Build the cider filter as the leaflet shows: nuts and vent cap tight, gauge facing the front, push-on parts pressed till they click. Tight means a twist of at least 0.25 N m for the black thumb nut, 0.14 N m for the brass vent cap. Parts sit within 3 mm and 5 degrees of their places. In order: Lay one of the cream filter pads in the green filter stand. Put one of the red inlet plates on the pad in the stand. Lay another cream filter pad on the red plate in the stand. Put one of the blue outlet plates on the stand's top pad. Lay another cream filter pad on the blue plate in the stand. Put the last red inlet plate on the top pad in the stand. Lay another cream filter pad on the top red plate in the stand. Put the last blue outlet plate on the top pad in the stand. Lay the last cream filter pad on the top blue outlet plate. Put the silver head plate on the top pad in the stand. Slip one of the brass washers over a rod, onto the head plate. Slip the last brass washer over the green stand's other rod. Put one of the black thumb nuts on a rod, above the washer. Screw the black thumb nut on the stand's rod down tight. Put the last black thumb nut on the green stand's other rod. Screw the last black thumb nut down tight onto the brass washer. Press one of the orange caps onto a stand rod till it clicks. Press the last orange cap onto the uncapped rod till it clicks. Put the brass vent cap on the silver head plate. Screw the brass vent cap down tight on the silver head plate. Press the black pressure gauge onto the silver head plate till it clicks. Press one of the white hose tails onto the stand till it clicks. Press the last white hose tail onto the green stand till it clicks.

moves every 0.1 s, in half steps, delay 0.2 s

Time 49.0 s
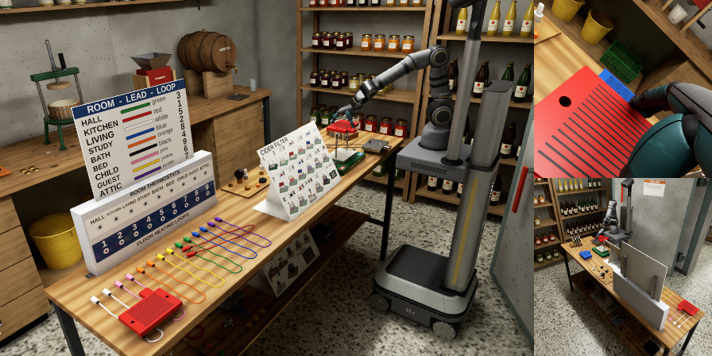C525 R590651711493600494420498560080t512482600i518593603m503591604e687572702

R500514502498500500500
R500516502
R500512502
hold
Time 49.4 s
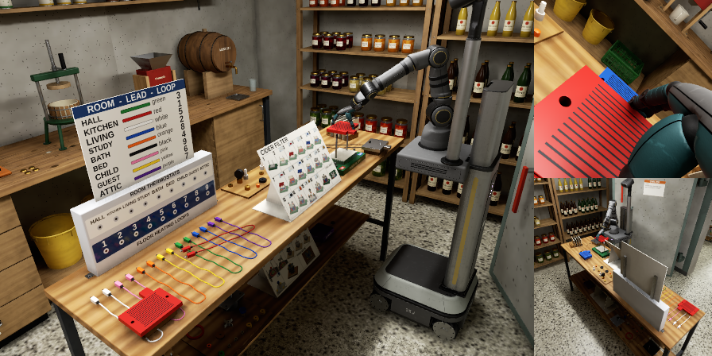C525 R590654711493600493420499560080t512482600i518593603m503591604e686572702

hold
hold
R500508502
R500518502
R500542502
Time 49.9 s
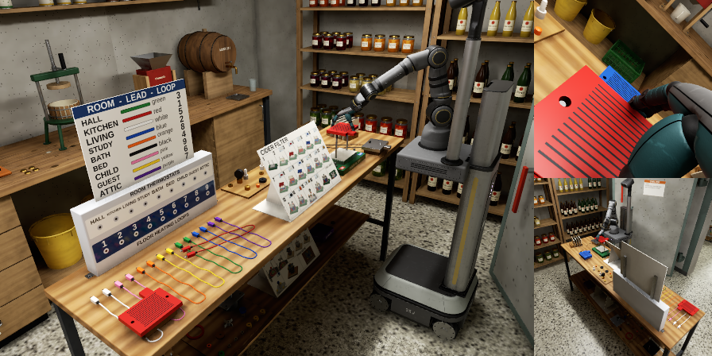C525 R590655711493599493420499560080t512482600i518593603m503591604e685572702

R500562502
R500582502
R500590502
R500592500500500500500
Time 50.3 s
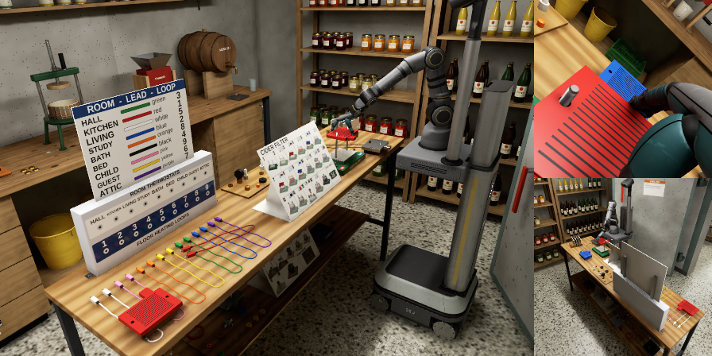C525 R590664711493600493420499560080t512482600i518593603m503590604e680574702

R502590500
R502578500
R502562502
R502540502500500500500
